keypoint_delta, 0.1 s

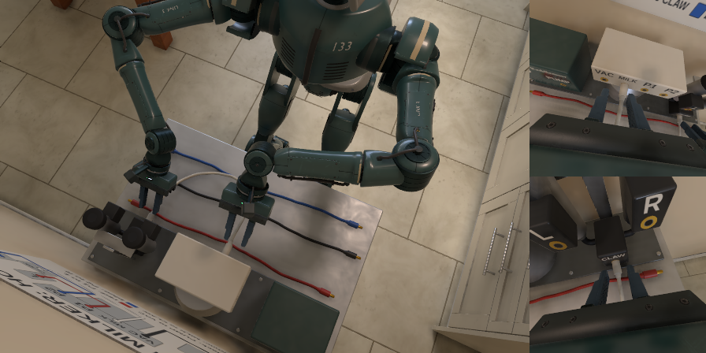R -317 1003 262, -29 74 -61, -91 0 42, 32. L -61 857 150, -27 70 -66, -93 0 38, 32. Base. Camera 1072, 0 94 33, 100 0 0

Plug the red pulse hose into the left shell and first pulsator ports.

R506491510479498503485498513 L529498498518500488522500500 B500500500
